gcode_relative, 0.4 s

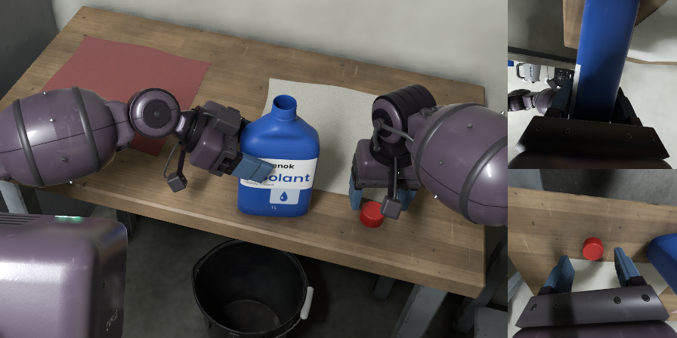R 768 -216 817, 0 -1 -100, -28 96 -1, 66. L 743 -28 876, 21 -89 -42, 97 23 -1, 57. Camera 129 -145 1519, 67 14 -73, 26 -96 5

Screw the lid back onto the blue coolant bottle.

T1 G91 G1 X0.1 Y0.9 Z-32.5 A0.0 B0.0 C0.0 S55.5
T2 G91 G1 X0.0 Y0.0 Z0.0 A0.0 B0.0 C0.0 S50.7
